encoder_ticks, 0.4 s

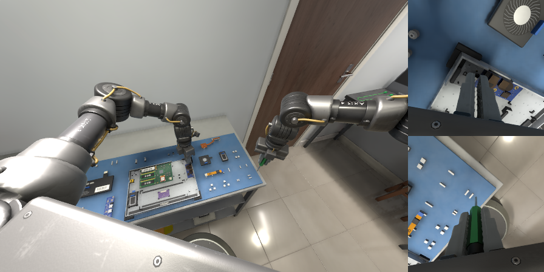R joints 98 21 -110 103 -71 3 0, 505 -160 168, 0 0 -100, -15 -99 0, 16. L joints 85 25 -115 89 -63 6 -69, 497 204 49, -16 -7 -99, -66 -73 16, 5. Torso joints 801. Base. Head 14 48. Camera 127 19 695, 65 16 -74, 24 -97 0
3161,2292,795,3220,1235,2087,2043,16,3010,2333,742,3056,1328,2111,1265,5,801,0,0,2048,2207,2593

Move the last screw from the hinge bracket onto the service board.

3161,2292,795,3219,1235,2087,2042,0,3042,2336,719,2991,1313,2114,1198,7,801,0,0,2048,2205,2593
